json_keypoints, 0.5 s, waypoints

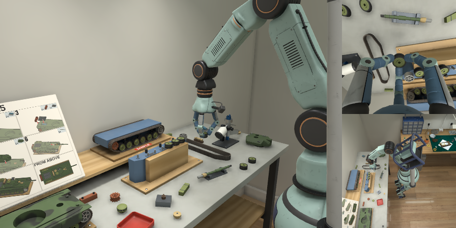R 396 -115 144, -1 0 -100, 74 67 -1, 25, tips 0 -20 146, 18 11 146, -18 10 146. Base. Camera -70 825 530, 53 -80 -28, -83 -55 0
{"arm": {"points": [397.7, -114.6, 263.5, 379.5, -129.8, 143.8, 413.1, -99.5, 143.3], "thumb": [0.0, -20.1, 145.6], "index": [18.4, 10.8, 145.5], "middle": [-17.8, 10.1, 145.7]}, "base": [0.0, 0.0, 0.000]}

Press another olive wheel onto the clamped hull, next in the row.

{"arm": {"points": [496.9, 33.9, 295.6, 483.9, 25.1, 175.7, 507.9, 43.7, 175.6], "thumb": [0.0, -6.7, 139.7], "index": [1.6, 1.2, 136.6], "middle": [-0.3, 0.0, 136.1]}, "base": [0.2, -0.2, 0.000]}
